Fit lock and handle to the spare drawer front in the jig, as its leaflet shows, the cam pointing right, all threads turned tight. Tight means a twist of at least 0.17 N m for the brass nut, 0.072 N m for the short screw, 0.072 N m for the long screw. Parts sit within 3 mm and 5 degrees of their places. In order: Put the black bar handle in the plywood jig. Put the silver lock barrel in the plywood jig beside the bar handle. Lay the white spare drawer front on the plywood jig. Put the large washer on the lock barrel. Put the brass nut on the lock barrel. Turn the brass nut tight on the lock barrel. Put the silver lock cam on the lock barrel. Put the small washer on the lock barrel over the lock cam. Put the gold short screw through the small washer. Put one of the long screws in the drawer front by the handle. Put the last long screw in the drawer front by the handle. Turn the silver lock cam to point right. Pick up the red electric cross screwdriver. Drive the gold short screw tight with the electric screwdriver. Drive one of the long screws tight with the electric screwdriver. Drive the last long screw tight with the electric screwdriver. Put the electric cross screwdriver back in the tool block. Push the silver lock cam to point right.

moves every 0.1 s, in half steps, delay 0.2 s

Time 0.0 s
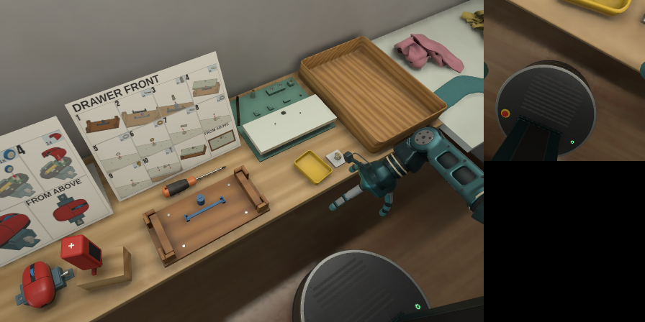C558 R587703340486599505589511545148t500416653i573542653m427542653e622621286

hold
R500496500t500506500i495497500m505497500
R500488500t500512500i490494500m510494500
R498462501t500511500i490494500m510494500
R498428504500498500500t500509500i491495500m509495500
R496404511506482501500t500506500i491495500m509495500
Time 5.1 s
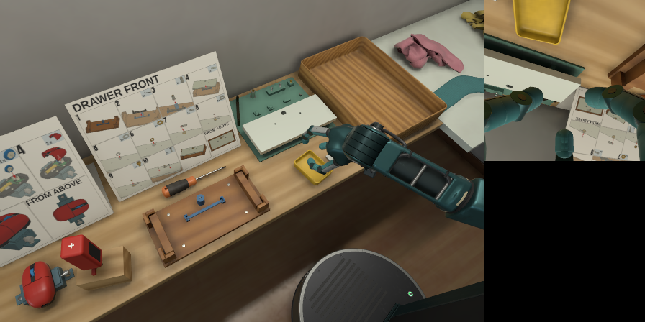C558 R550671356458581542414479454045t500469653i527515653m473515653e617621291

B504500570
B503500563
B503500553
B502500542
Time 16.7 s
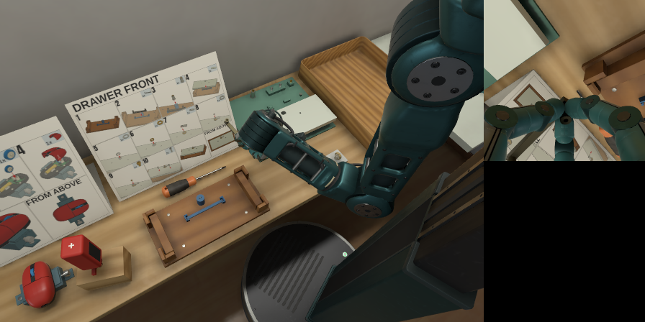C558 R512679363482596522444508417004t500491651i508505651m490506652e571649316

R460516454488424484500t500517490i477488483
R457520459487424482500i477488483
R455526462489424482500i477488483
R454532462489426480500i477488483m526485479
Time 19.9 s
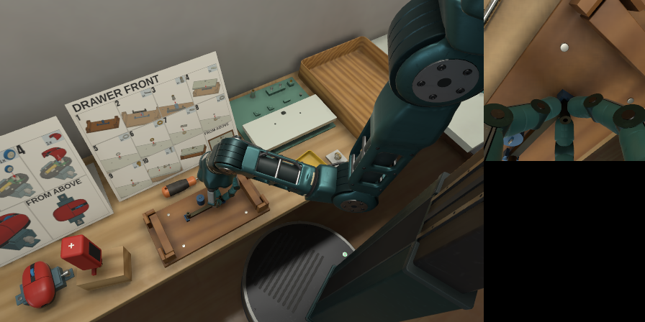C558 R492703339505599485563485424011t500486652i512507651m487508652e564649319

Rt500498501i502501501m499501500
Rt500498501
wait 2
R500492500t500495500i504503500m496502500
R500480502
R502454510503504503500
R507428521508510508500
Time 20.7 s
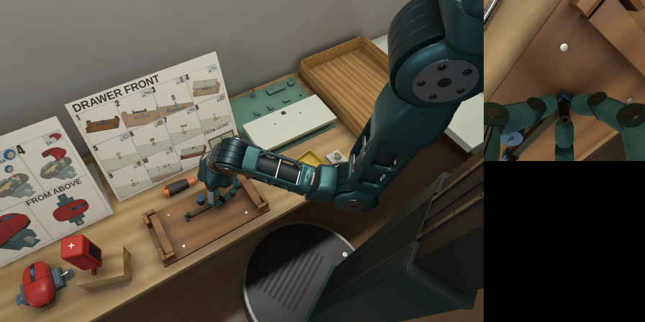C558 R492702339505599485563485424018t500482652i515509652m485509652e564649319

R514416542515530519500
R521418561521550528500
R527430578524562531500
R528444588524566531500
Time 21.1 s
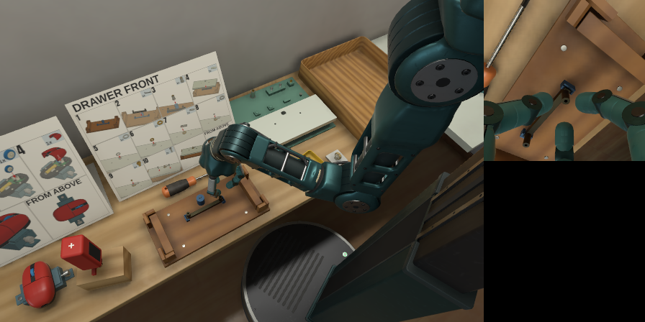C558 R492691343499599489559491420025t500479652i518510652m482511652e566649319

R529458602523564527500
R532468614522562523500
R534478619522554523500
R535486623524546523500
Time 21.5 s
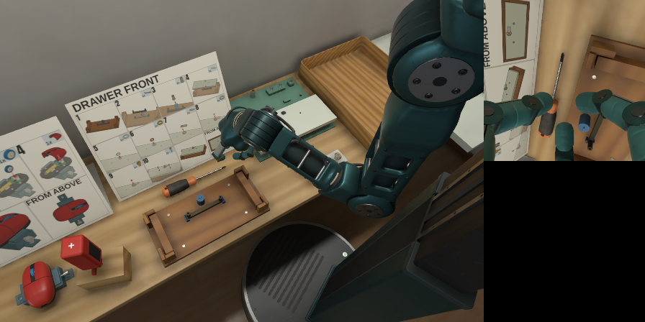C558 R498676363476596514512517402026t500479652i518511652m482511652e571649316

R535496623521538518500
R533504626515534513500
R533512626510532506500
R531520626502532500500
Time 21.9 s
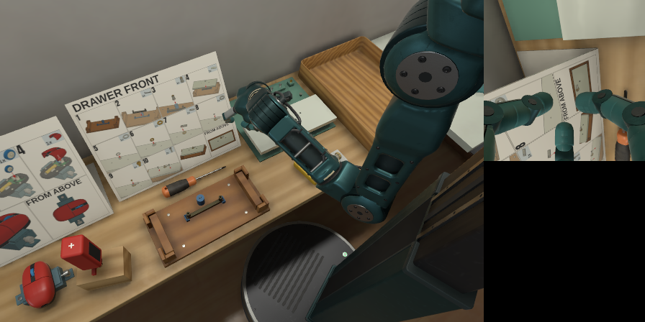C558 R505673389470588537475530408026t500479652i518511652m482511652e568649314

R531530624488530493500
R530540622475528490500
R529554618464526488500
R527564609460522489500
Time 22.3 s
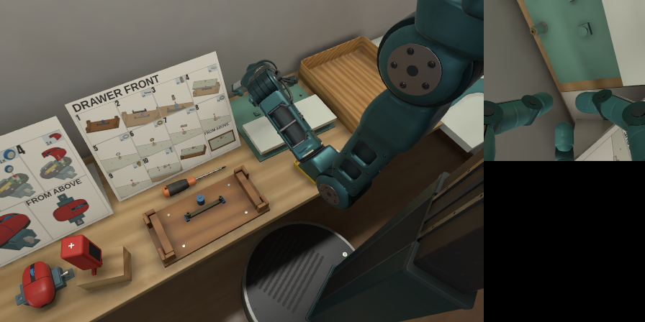C558 R512675412476587544457531415026t500479652i518511652m482511652e556649325

R521562583467516492500
R513552554478510495500
R506532525489504499500
hold
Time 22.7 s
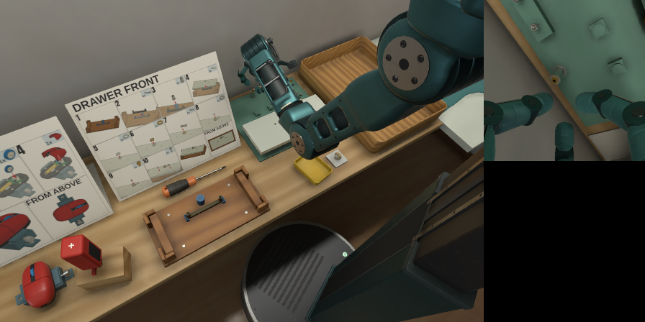C558 R518689436489597521444512418026t500479652i518511652m482511652e544642351

hold
hold
R496528507500500498500
R491550515
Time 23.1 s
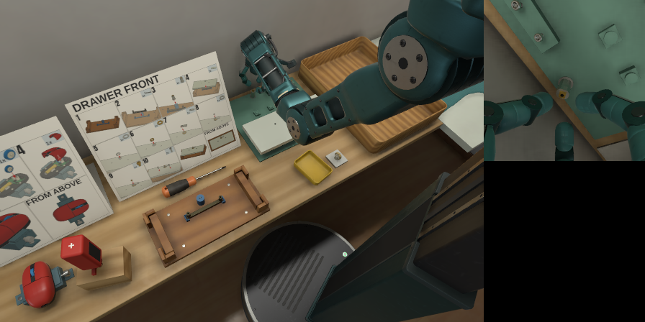C558 R519693439490598517443508419026t500479652i518511652m482511652e543640355

R493548512
R497534505
R500526500
R500522498
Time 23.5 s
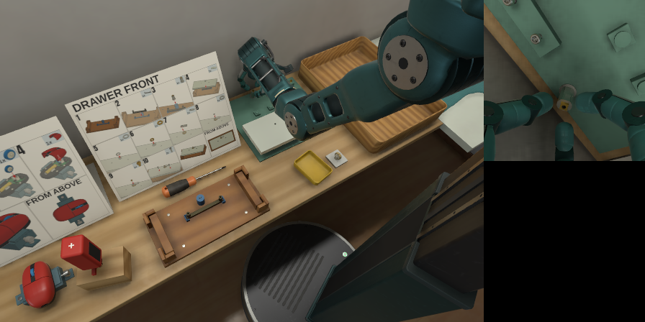C558 R518699441491598516443508418026t500479652i518511652m482511652e542638358

R500514500
hold
hold
hold
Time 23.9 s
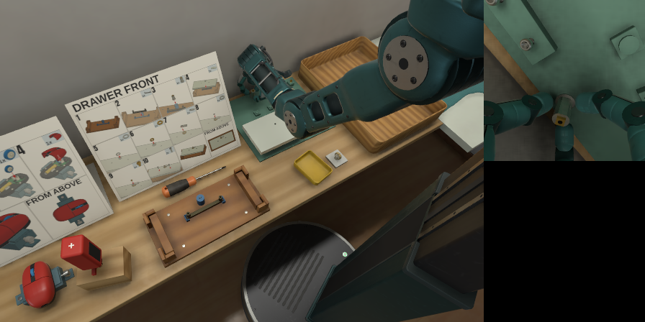C558 R518705441491598516443508418026t500479652i518511652m482511652e541638359

Rt500502500i498499500m502499500
Rt500505500i496498500m504498500
hold
Rt500505500i496498500m504498500
Rt500505500i496498500m504498500
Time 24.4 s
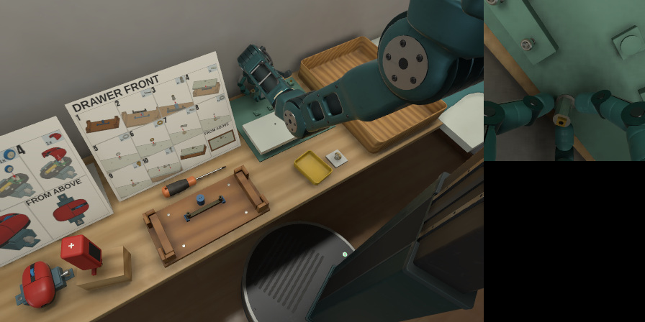C558 R518705441491598516443508419022t500481652i517510652m483510652e541638359

Rt500505500i496498500m504498500
Rt500499500i496498500m502499500
Rt500504498i494497497m506496497
Rt500513493i485491490m516491490
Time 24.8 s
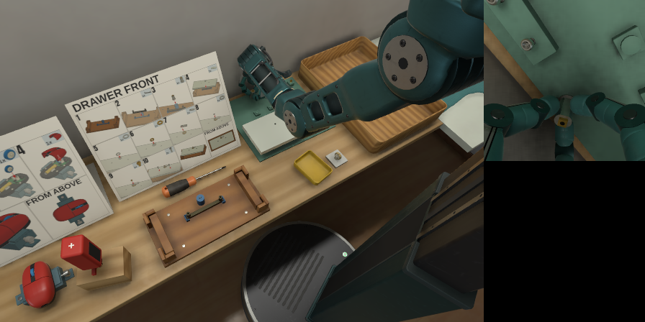C558 R518705441491598516443508419014t500486653i513508652m486508653e541638359

Rt500521488i477487482m525486482
Rt500521488i476486482m525485481
R500500500t500519489
hold
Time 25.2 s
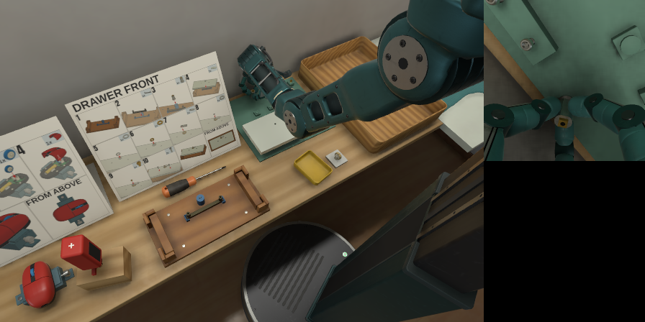C558 R518705441491598516443508419009t500488652i511506652m488507652e541638359

hold
R500492500
R501482498
R503460481502508501500
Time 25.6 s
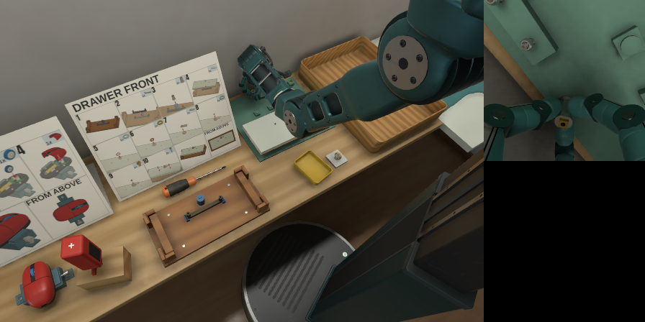C558 R518705441491598516443508419009t500488651i511506651m488507652e541638359

R508440459505520503500
R507438435510538514500
R501444421514554525500
R496458418516560533500
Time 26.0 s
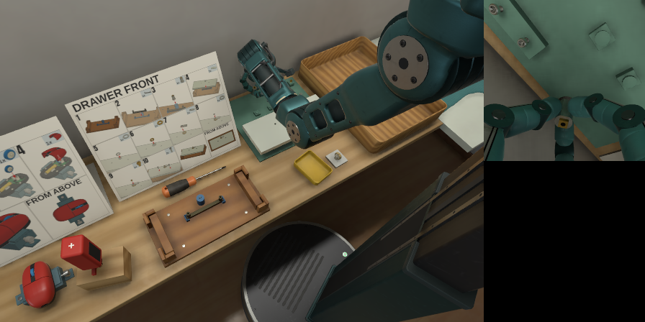C558 R519695436491597520435509425009t500488651i511506651m488507652e543641354

R492468424514562540500
R489478429509562545500
R487482431506560548500
R488486433500558551500
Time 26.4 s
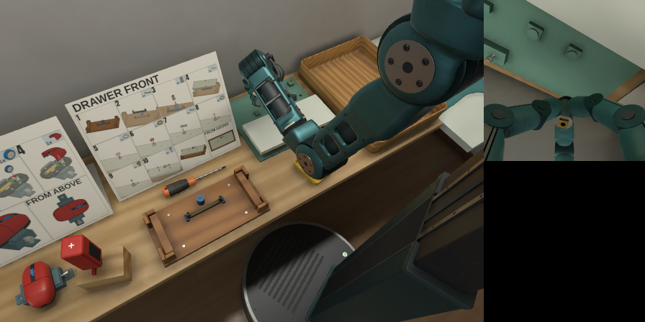C558 R518687420479590538409495460009t500488651i511506651m488507652e548647338

R486488434495558553500
R484490434491556554500
R482492434487554555500
R480494435480554554500
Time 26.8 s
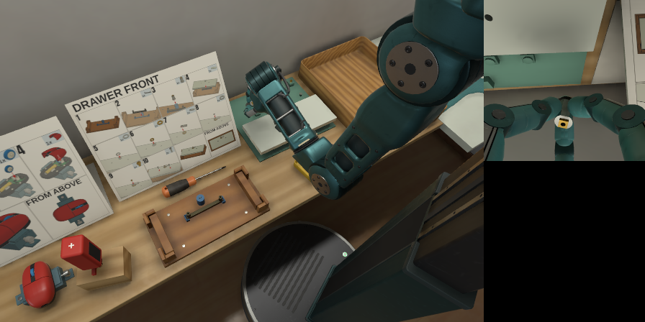C558 R514683406466580550408461500009t500488651i511506651m488507652e555649327

R478494435476554553500
R478496435474552552500
R477496433471552550500
R475498432464552546500
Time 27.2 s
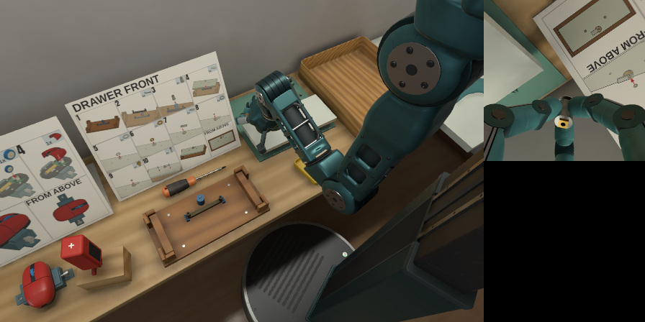C558 R510682394459572555432435533009t500488651i511506651m488507652e561649319

R471500431459550541500
R471500431453550534500
R469500433448550531500
R470504437447550527500
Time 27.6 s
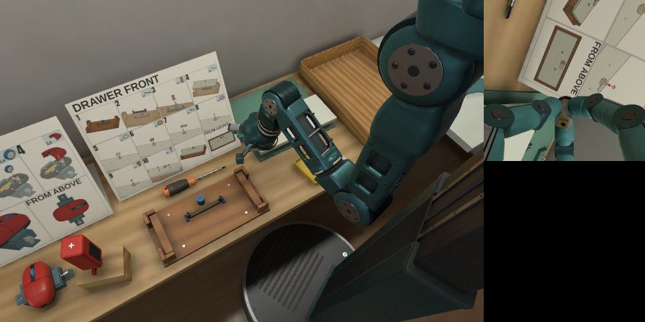C558 R504681378456572554479433571009t500488651i511506651m488507652e566649313

R468504438447550526500
R469506442446552522500
R470506446445552518500
R471508448443554510500
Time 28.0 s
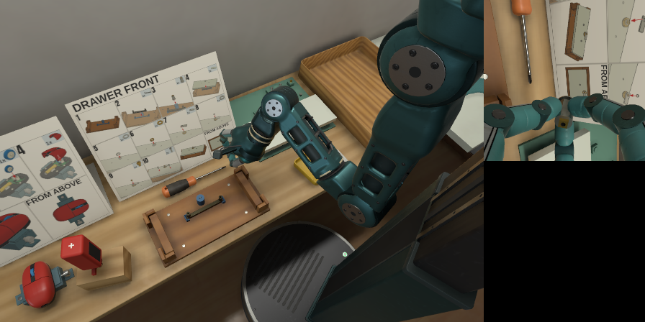C558 R498682365459582541520464591009t500488651i511506651m488507652e568649312

R469508450443554504500
R468510452444554499500
R466512455447554495500
R467514457450556488500
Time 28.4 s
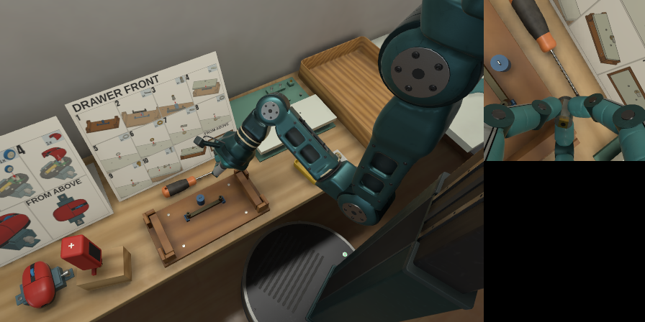C558 R492683355466591524552497585009t500488651i511506651m488507652e568649313

R465516457453558483500
R462520462457558478500
R461522466465556476500
R465524474476548477500
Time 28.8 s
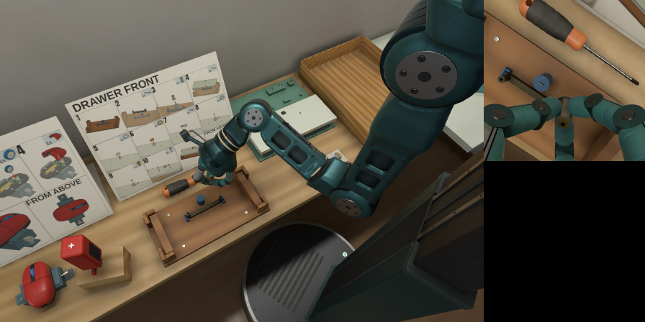C558 R484687344480598498586518548009t500488651i511506651m488507652e564649317

R473520482487536481500
R484512492495520489500
hold
hold
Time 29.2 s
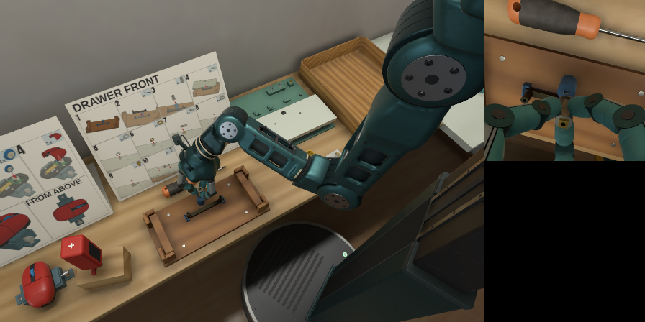C558 R478692339494599487598509517009t500488651i511506651m488507652e558649321

hold
hold
R500514500
R500526498502498500500
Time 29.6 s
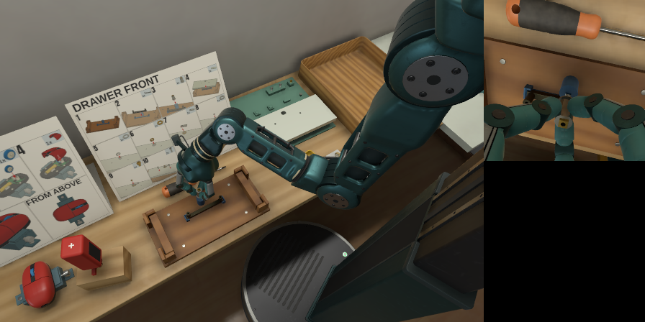C558 R478692339494599487598508516009t500488651i511506651m488507652e557649322

R500524498
R500514500502500501500
R500508500
R502510500
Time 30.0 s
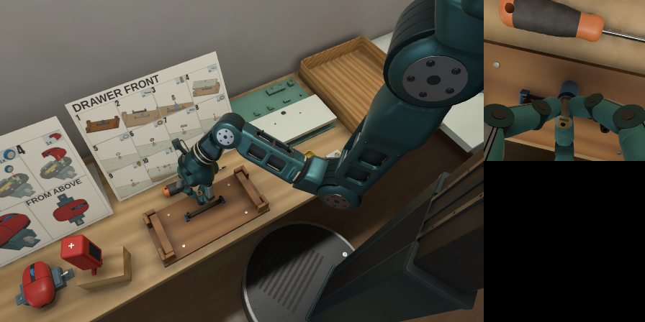C558 R477696339494599487598508517009t500488651i511506651m488507651e557649321

R500512500m524485483
hold
hold
R500508500500492498500
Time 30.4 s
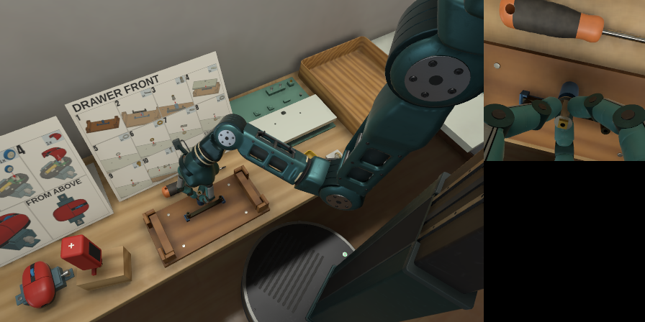C558 R477696339493599488598509517009t500488651i511506651m488507651e558649321

R498508500500486498500
R498508500500496498500
R500506498500510500500
R503500497500518500500
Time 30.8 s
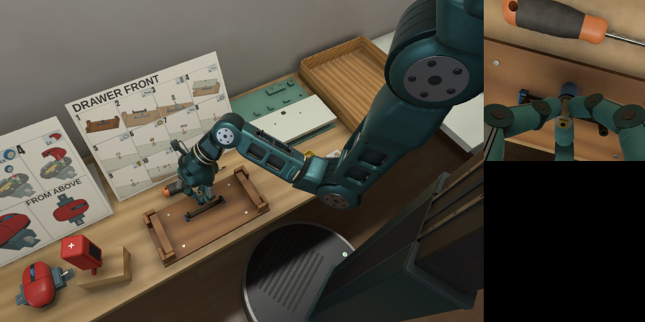C558 R477697339494599488597508522009t500488651i511506651m488507651e557649322

R503500497500516500500
R502500500500504500500
R502500500500490500500
R502500501500482500500
